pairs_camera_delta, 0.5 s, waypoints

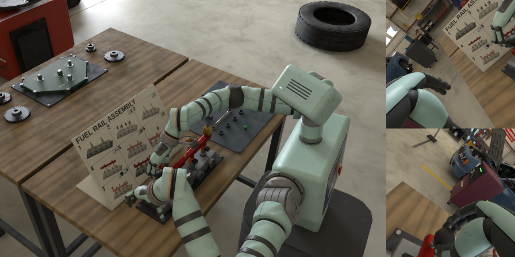R -112 153 1333, -3 77 64, -76 40 -51, 23, tips 13 21 104, 20 57 105, 5 57 105. L -129 224 1103, -3 75 66, 87 34 -36, 81, tips 13 10 103, 18 -89 104, 3 -89 105. Base. Camera 1170, 3 -75 -66

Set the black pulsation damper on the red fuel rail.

R: position x=+0 y=+5 z=+7 rotation rx=-0.2 ry=+0.0 rz=-0.7 grip=-15 thumb thumb_x=+1 thumb_y=+12 thumb_z=-3 index index_x=-1 index_y=-7 index_z=-2 middle middle_x=+0 middle_y=-6 middle_z=-2 | L: position x=+0 y=+0 z=+0 | base forward=+0 left=+0 turn_left=+0.0
